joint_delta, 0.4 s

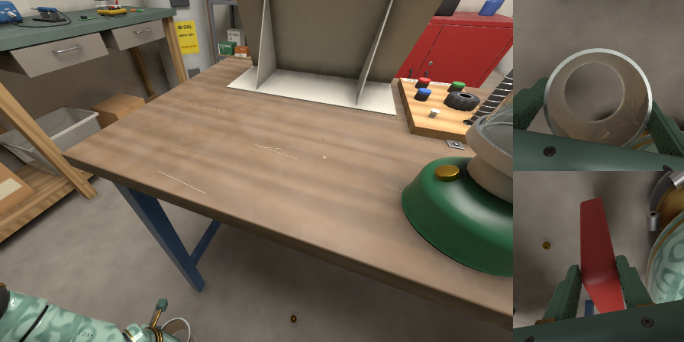R joints 27 51 -75 94 32 -28 -23, 282 -226 291, 8 35 -93, -100 -1 -9, 39. L joints 28 53 -84 92 2 -41 -76, 268 299 272, 20 -7 -98, -1 -100 7, 103. Torso joints 55. Base. Head 21 45. Camera 293 30 1080, 66 26 -70, 37 -93 0

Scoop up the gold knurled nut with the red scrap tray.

R477515548539464488511487 L474515556539484478490490 T460 B500500500
